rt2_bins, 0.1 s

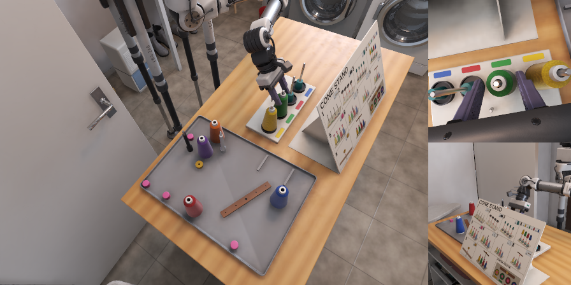R 658 87 118, 48 16 -87, 31 -95 0, 49. Base. Camera 1020 -397 820, -45 23 -86, 60 79 -11

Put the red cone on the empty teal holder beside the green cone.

0 128 125 141 128 128 128 142 128 128 128
